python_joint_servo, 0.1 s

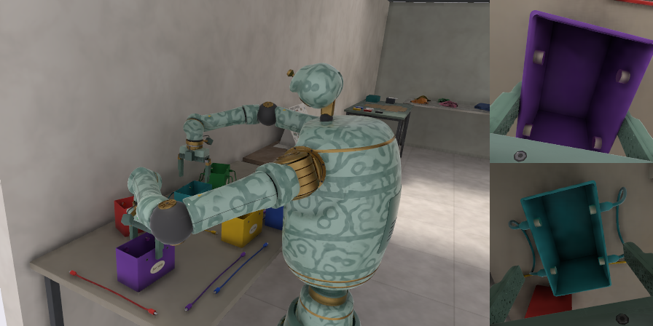R joints 108 9 -114 56 -97 92 -79, 610 -90 161, 0 1 -100, -100 -8 0, 110. L joints 74 60 -74 103 -137 107 94, 473 331 89, -1 1 -100, 100 -7 -1, 90. Torso joints 304. Base. Camera -208 1049 688, 44 -84 -31, -88 -48 6
right.servo_j([1.882, 0.156, -1.985, 0.979, -1.686, 1.604, -1.380])
right.gripper.move(0.110)
left.servo_j([1.293, 1.049, -1.293, 1.798, -2.390, 1.862, 1.636])
left.gripper.move(0.090)
torso.move(0.304)
base.move(0.000, 0.000, 0.000)

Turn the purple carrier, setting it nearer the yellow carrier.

right.servo_j([1.882, 0.157, -1.985, 0.980, -1.686, 1.604, -1.380])
left.servo_j([1.298, 1.051, -1.293, 1.799, -2.388, 1.869, 1.632])
left.gripper.move(0.087)
